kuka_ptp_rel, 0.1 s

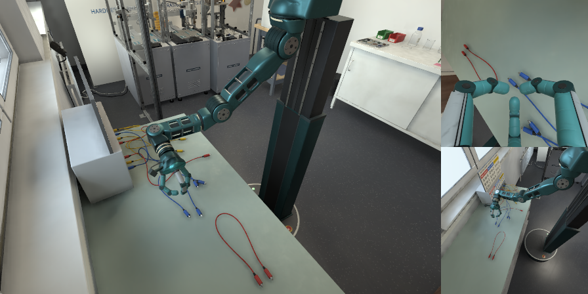R joints 6 42 44 75 -98 84, 583 141 99, -3 58 -81, 4 -81 -58, 20, tips 0 -19 137, 16 9 136, -16 9 136. Torso joints 749. Base. Camera 753 685 792, -40 -65 -64, -86 50 2

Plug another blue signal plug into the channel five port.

PTP_REL {A1 -0.01, A2 0.04, A3 0.05, A4 0.01, A5 -0.02, A6 0.10}
SET_torso({t1 -2.7})
